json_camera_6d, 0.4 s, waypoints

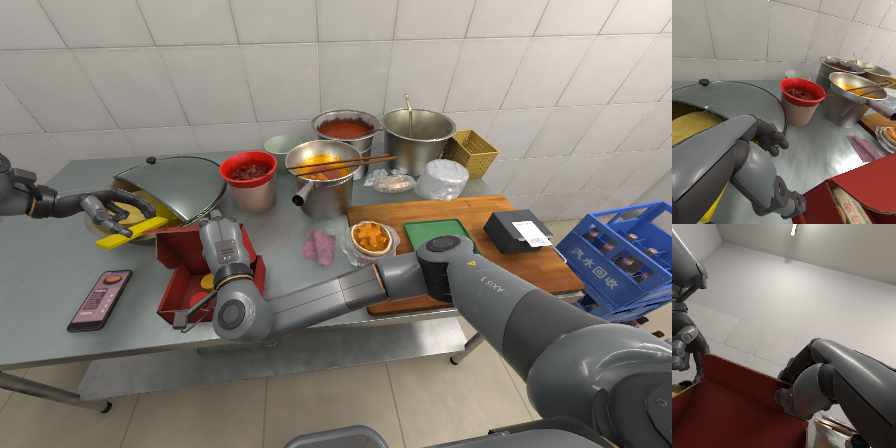R -263 11 532, -50 -21 84, -4 -96 -27, 0, tips 18 42 122, 24 56 125, 6 55 124, -13 41 58. L -465 -8 589, 68 59 44, 2 58 -81, 65, tips 17 -6 124, 27 -87 125, 6 -87 125, -13 -40 66. Base. Head -8 46. Camera 626, 0 -70 -72
{"right": {"position": [-0.263, 0.011, 0.532], "rotation": [-0.868, 0.167, -0.468, -0.041, -0.963, -0.267], "gripper": 0.000, "thumb": [0.018, 0.042, 0.122], "index": [0.024, 0.056, 0.125], "middle": [0.006, 0.055, 0.124], "ring": [-0.013, 0.041, 0.058]}, "left": {"position": [-0.465, -0.008, 0.589], "rotation": [0.735, -0.558, -0.385, 0.019, 0.585, -0.811], "gripper": 0.065, "thumb": [0.017, -0.006, 0.124], "index": [0.027, -0.087, 0.125], "middle": [0.006, -0.087, 0.125], "ring": [-0.013, -0.040, 0.066]}, "base": [0.000, 0.000, 0.000], "head": [-0.138, 0.803]}

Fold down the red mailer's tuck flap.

{"right": {"position": [-0.263, 0.030, 0.559], "rotation": [-0.863, 0.321, -0.390, -0.009, -0.782, -0.623], "gripper": 0.000, "thumb": [0.021, 0.066, 0.110], "index": [0.023, 0.039, 0.119], "middle": [0.006, 0.041, 0.117], "ring": [-0.013, 0.043, 0.057]}, "left": {"position": [-0.431, -0.043, 0.599], "rotation": [0.913, -0.383, -0.137, -0.014, 0.308, -0.951], "gripper": 0.065, "thumb": [0.017, -0.006, 0.124], "index": [0.027, -0.087, 0.125], "middle": [0.006, -0.088, 0.125], "ring": [-0.013, -0.040, 0.066]}, "base": [0.000, 0.000, 0.000], "head": [-0.138, 0.803]}
